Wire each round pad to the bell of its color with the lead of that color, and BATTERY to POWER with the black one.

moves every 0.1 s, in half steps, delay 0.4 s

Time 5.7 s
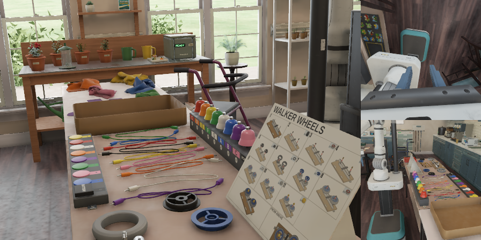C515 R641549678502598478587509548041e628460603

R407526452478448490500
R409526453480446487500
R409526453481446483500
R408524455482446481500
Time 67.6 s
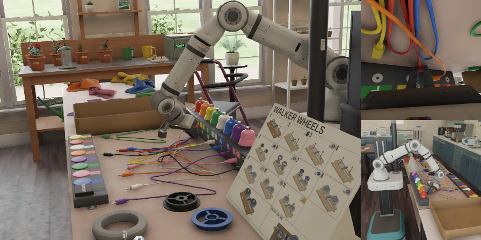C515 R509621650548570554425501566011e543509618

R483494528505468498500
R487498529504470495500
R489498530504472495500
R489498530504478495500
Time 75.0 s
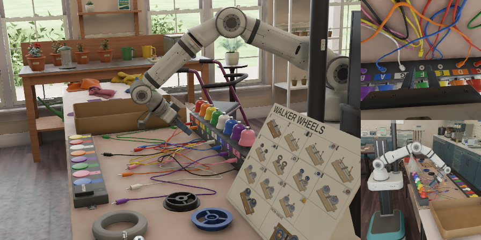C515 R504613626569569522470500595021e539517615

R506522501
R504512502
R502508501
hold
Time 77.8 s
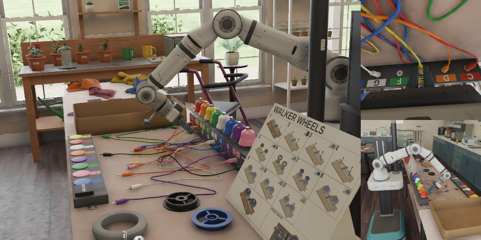C515 R508618645569570519473501596011e539517626

R518500504
R522500505
R519500506
R517500505501500498500
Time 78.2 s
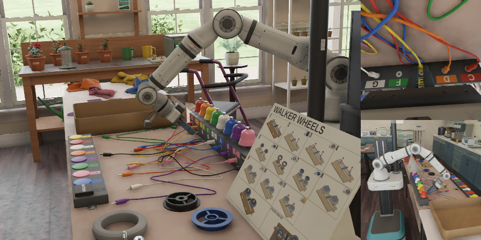C515 R508618645568570519473501596011e539516627

R517498505
R519498506
R522500505502500496500
R522500505
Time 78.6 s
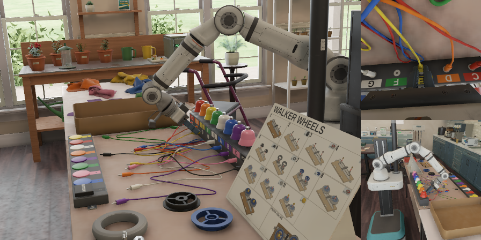C515 R512618646568570519473501596011e541514627

hold
R514498504500500496500
hold
hold
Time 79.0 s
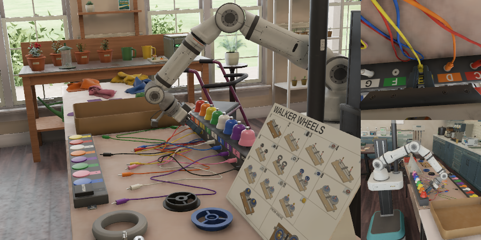C515 R514618647568571519473500596011e542512627

R505500502501500498500
R500500500
R498500499
hold
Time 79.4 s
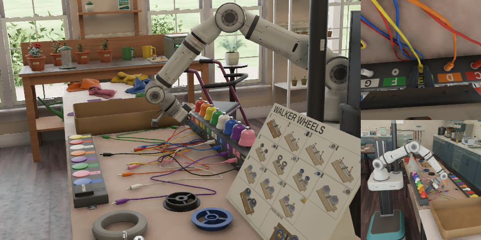C515 R514618647568571519473501596011e542512628

hold
R498500499500500500510
hold
hold
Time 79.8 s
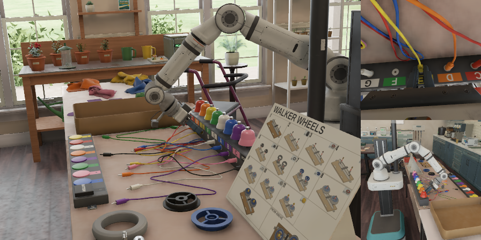C515 R514618647569570519473500596011e541513628

hold
hold
hold
hold
hold
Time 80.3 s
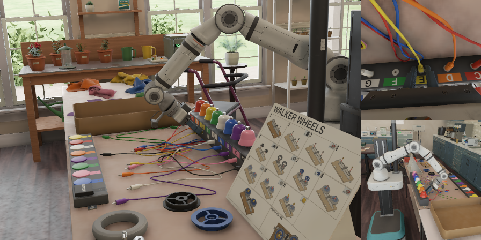C515 R514618647569570519473501596021e541513628

R496486498499500502500
R489472500502504505500
R478462510508512517500
R470462524514524528520
R464476547520542544500
R458494569523556556500
R456506585523566561500
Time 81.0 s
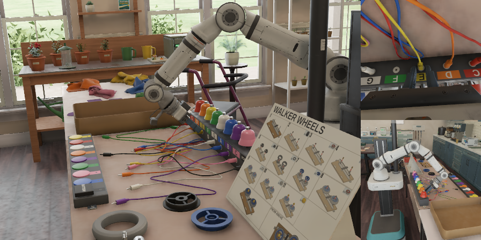C515 R512615647567572518475498597021e543509628

R454508593523570561500
R453506597520574559500
R453504595517574556500
R458502591512568551500
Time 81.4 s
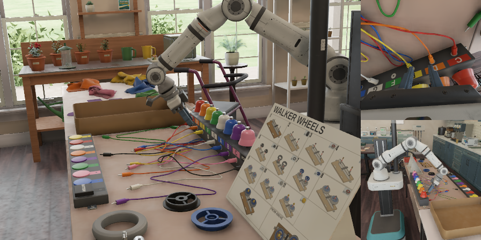C515 R504611658544589512512481597041e551500636

R463502580511560544500
R472500558508544532500
R483500534504526521500
R493500516500512509500
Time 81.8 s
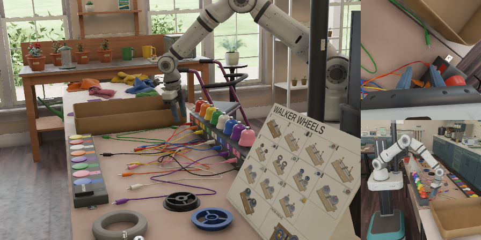C515 R494613678510599510567485573041e557496646

hold
R498500499500500500500
R501500498
R500502500500500500494
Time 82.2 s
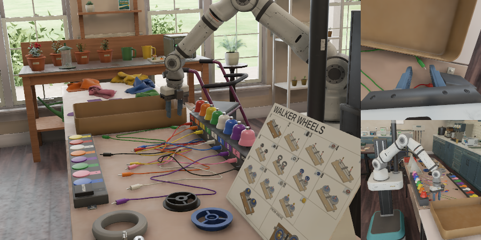C515 R489613689493599514587499550041e559496650

R498516505
R495532507500502500500
R499550502502504501500
R502556495502504501500
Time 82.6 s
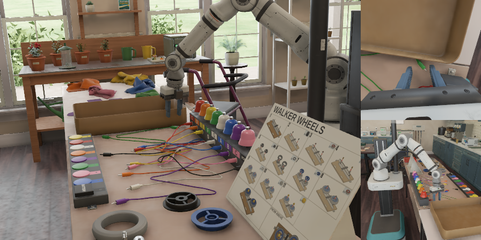C515 R489613689493599514587499549041e559496650

R503546493
R502528495
R502514496
R502508496
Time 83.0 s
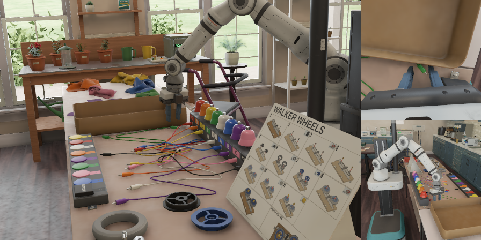C515 R488621690493599515588499548035e555501652

hold
R501502498500500500466
hold
hold
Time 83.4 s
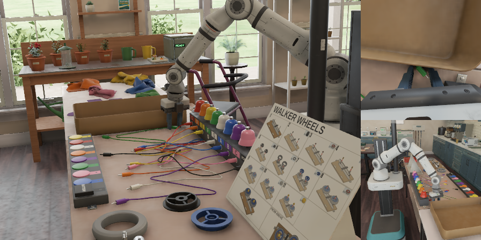C515 R489626689493599515588499547034e554503652

hold
hold
hold
hold
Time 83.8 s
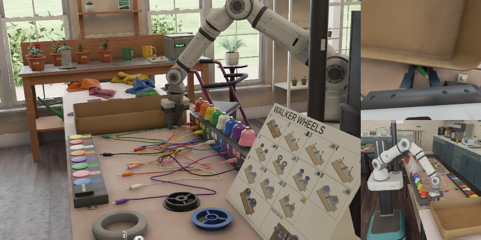C515 R489626689492599515588499547021e554503652

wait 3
R495494496500492500500
R490486487500480500500
R485484476500464500500
R479488464500448500500
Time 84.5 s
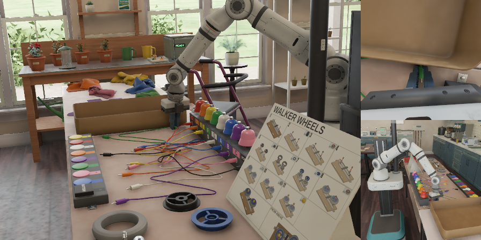C515 R489626688493599515588499547011e554503652

R473492457500438500500
R470494454500432500500
R471498452499428502500
R473504453499428502500
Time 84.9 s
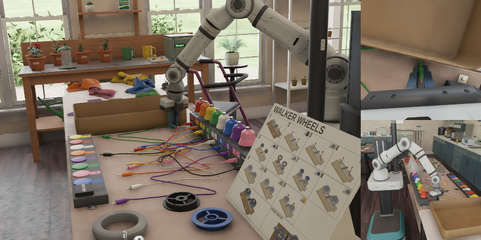C515 R487624685490599513577499564011e554501649

R474508456500434500500
R477510459500440500500
R482512470500456500500
R490510483500472500500
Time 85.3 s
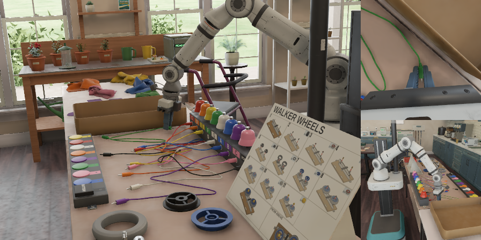C515 R481624675484599506537500593011e553502646

R495504491
R499502497500496500500
hold
hold
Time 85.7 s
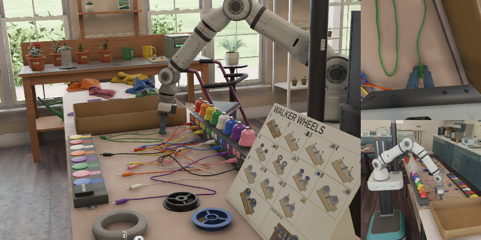C515 R476626668483599500500500600011e551504645

hold
R501500498500500500510
hold
hold
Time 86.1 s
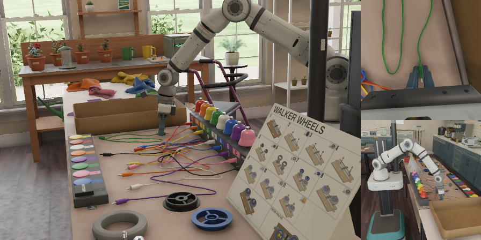C515 R476626667483599499496500600011e550504645

R500498500
hold
hold
hold
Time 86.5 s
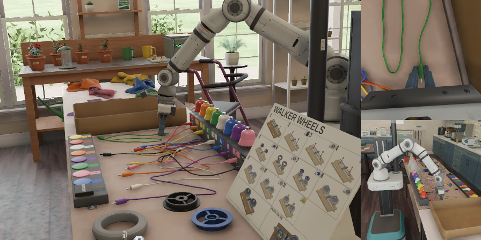C515 R476626667483599499496500600021e550504645

R509500500501496487494
R513500499501490472500
R509502500503484453500
R504500502507482440500
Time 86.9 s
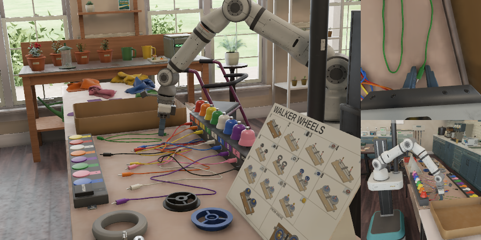C515 R476626667483599499496500600021e550504645

R501496503509480434500
R504494502513480436500
R504494502512484448500
R502498501509488465500
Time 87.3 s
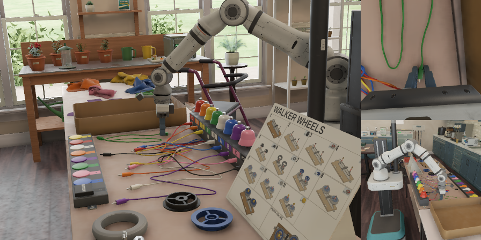C515 R478626667508600500487501599015e543515643

R502498501504494482500
hold
hold
hold
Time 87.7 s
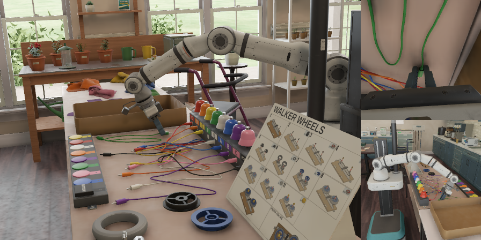C515 R478625667547588512475501597015e534539640

hold
hold
hold
R511500500500500500504
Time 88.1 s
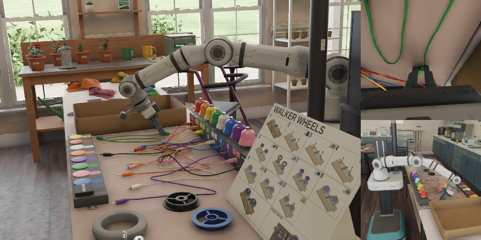C515 R478625667551585513473501596015e533541640

R522502501
R520502500
R513504501
hold
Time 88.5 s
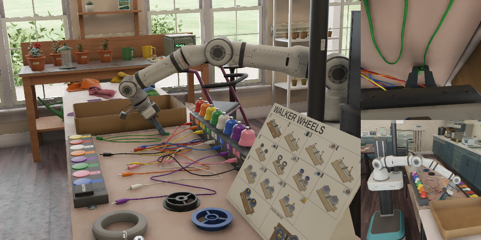C515 R478625667551585513473501596015e533540640

hold
hold
R503502499501500498481
hold
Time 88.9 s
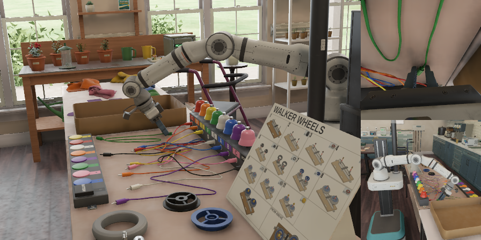C515 R482626667550585513473501596019e534536640

R500502500500500500500
hold
hold
hold
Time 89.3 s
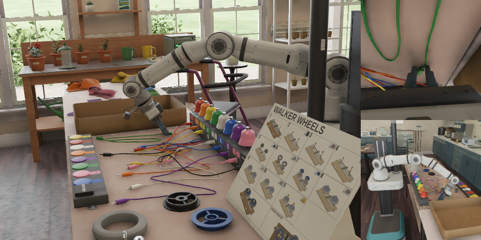C515 R482626668551585514473501596012e534536640

R500502500500500500510
R500502500500500500506
hold
hold
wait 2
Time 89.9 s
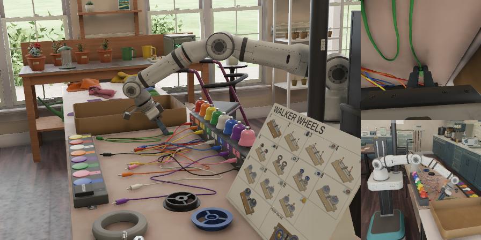C515 R482626668551585514473501596010e534536640

R505500502
R517500505
R523500508
hold
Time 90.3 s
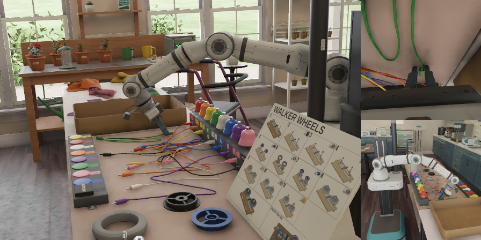C515 R482626667551585513473501596016e534536640

R504502502
hold
R498502499500500500484
hold
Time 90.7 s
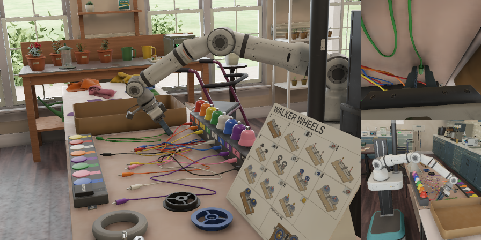C515 R485625668551585513473501596016e536532641

hold
hold
hold
hold
hold
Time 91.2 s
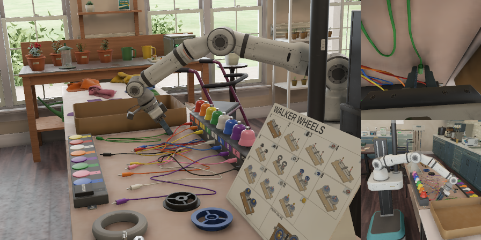C515 R485625669551585514474501596012e536533641

hold
R498488499
R497472497
R500448489501500503500
R506436476500502504500
R520446454
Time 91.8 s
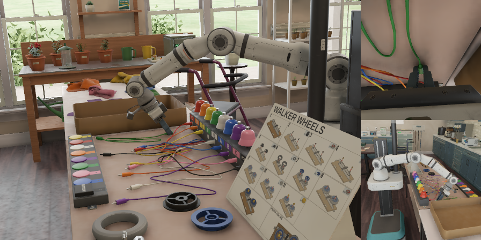C515 R485625668551585513474501596011e536532640

R535468437499504502500
R546486422
R553494414501502498500
R558498410
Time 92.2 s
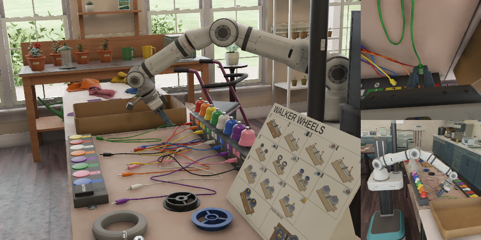C515 R488613662549586513475500597011e539521637

R557498411500500496500
R554498417499500493500
R550504426499498493500
R542518444500496496500
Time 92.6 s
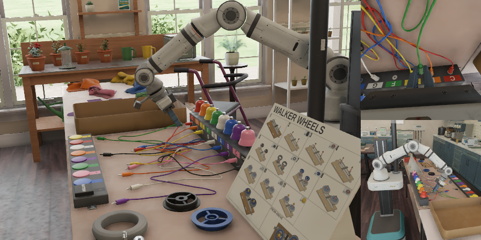C515 R498612646550586513476499597011e544507628

R534530467499496497500
R524534486499498497500
R514528498
R506514501
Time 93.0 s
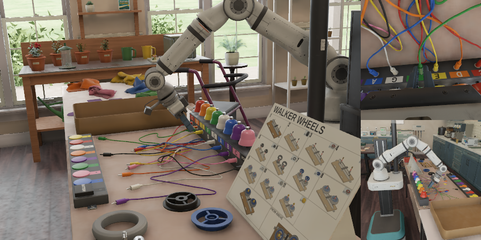C515 R508613630553584514474500597011e547502620

hold
hold
R499500502
hold
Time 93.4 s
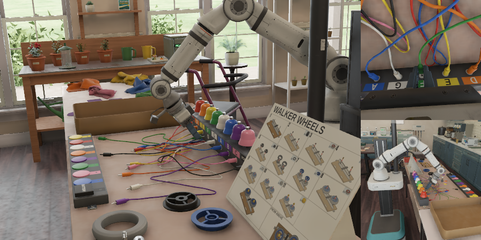C515 R512619629554583514473501596011e546503619

hold
R510500502499500502500
R518500504499500506500
R517498505
R512498503
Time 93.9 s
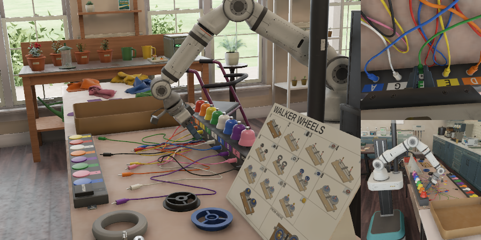C515 R512619629553583514473501596011e546503619

R510500502
R512500503
hold
R505500502
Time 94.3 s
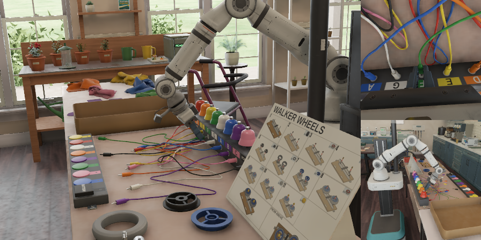C515 R515619630551585514473500596011e549500620

hold
hold
R512500503
R517500505500500496500
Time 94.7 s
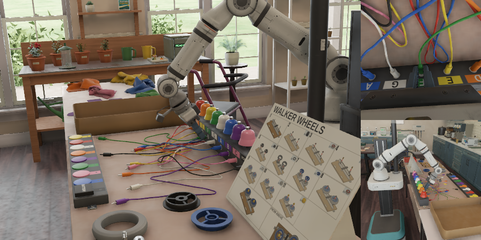C515 R516619630551585514473500596011e549499620

R522500505
R524500506
R524500506
R517500505502500495500
hold
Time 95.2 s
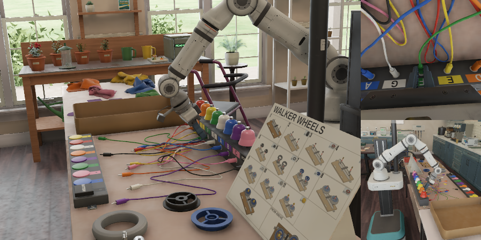C515 R517619630551585514473501596011e550498620

hold
hold
R517500505
R520500504
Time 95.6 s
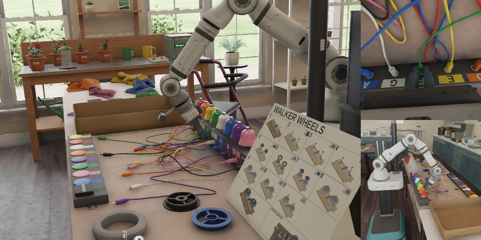C515 R518619631551585514473500596011e550498620

hold
hold
R510500502500500496500
R500500500499500497500
R498500499
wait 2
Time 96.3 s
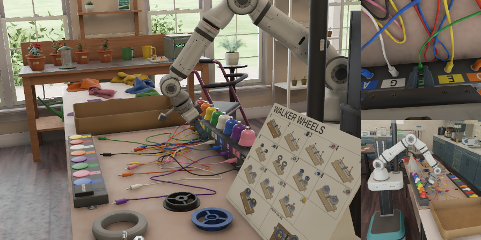C515 R518619631551585514473500596011e550498620

R498500499499500502510
hold
hold
hold
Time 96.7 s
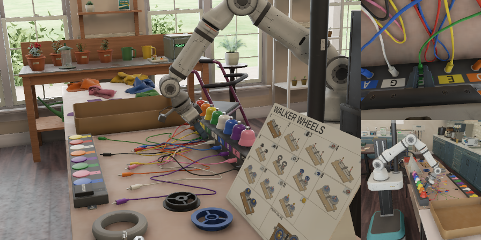C515 R518619631552585514473501596011e550499620

hold
hold
R496484500502498501500
R488470497504492502500
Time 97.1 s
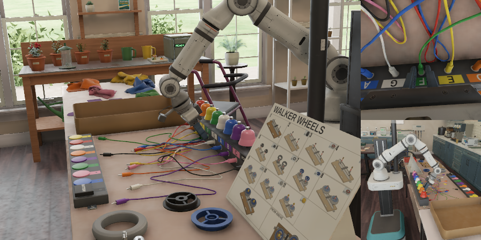C515 R518619630551585514473501596021e550498620

R475458491508476506500
R463458486514456508520
R453468477518430513500
R446484469522412514500
R440492463522404514500
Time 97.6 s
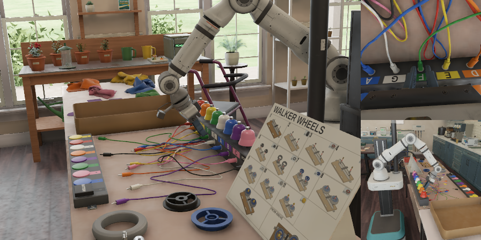C515 R515614630548585520465498594021e552496618

R437494459519404511500
R437494455516406507500
R437494450515408505500
R438494446516410503500
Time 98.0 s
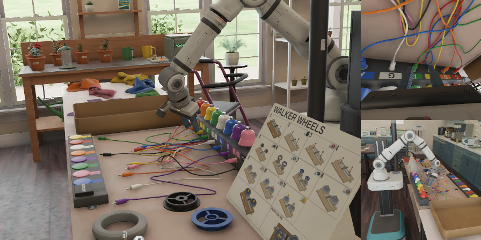C515 R504609624517583552420481557041e557491604

R438494446514412502500
R439494445513414499500
R442494444514418498500
R443494442515420496500
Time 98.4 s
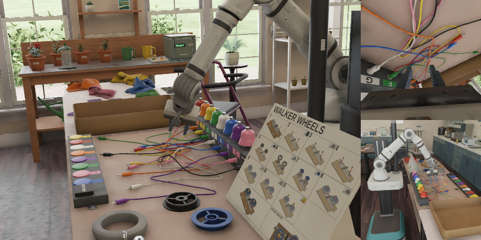C515 R491608613475577559404475491041e561489596

R444496443515422496500
R446494443515424496500
R448494444517426497500
R451494448519432497500
